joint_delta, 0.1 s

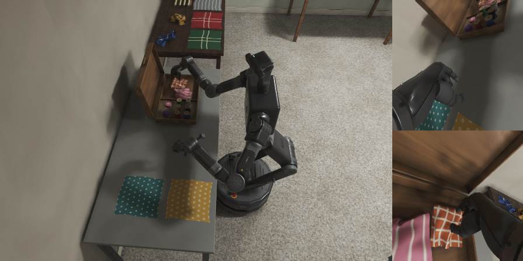R joints 54 5 44 72 -19 -78 -21, 586 -503 881, -1 0 -100, 90 -43 -1, 21, tips 15 22 124, 15 72 125, 6 44 74, -10 41 65, -21 39 59. L joints 47 61 -37 111 78 -71 -6, 458 252 952, 0 0 -100, -71 71 0, 22, tips 15 -21 125, 15 -72 126, 7 -44 74, -10 -40 66, -21 -39 59. Torso joints 292. Base. Camera 288 1175 2336, 6 -62 -78, -100 -7 -2

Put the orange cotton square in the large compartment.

R502514501481540498451501t501499500i500500500m500500500r500500500l500500500 L500500500500500500500499t500500500i500500500m500500500r500500500l500500500 B500500500
